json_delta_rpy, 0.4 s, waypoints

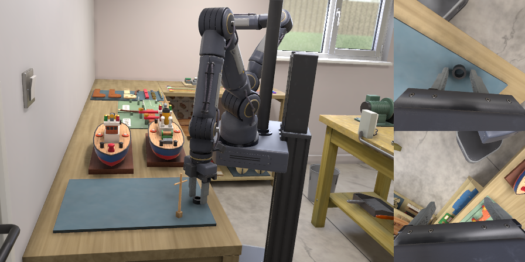R 227 -420 325, 0 1 -100, 43 90 1, 110. L 153 489 30, 0 0 -100, -73 69 0, 48. Base. Camera 4 1571 563, 15 -95 -28, -98 -17 6

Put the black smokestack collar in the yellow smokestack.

{"right": {"position": {"x": 0.0, "y": -0.1, "z": 0.0}}, "left": {"position": {"x": 0.9, "y": -0.8, "z": -5.6}, "rotation": {"roll": 0.0, "pitch": -0.1, "yaw": 0.0}, "grip": 0.07}, "base": {"forward": 0.2, "left": 0.0, "turn_left": 0.0}}
